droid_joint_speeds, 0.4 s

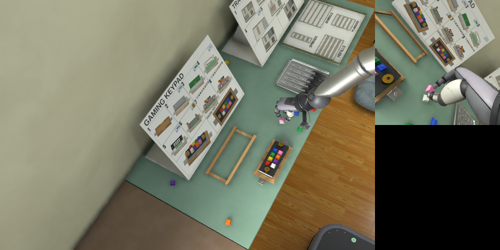R joints 145 18 3 119 36 15 -51, 502 -184 73, 0 0 -100, 100 0 0, 4, tips 13 28 104, 13 50 105, 6 38 53, -8 35 48. Torso joints 746. Base. Camera 273 583 1312, 35 -40 -85, -84 -53 -10

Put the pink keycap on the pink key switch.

[-0.03, -0.28, 0.47, 0.27, 0.31, 0.41, 0.17, 1.00, 0.000, 0.000, 0.000, 0.000, 0.000, 0.000, 0.000, 0.000, 0.000, 0.000, 0.002, -0.002, -0.001, 0.000, 0.000, 0.000]
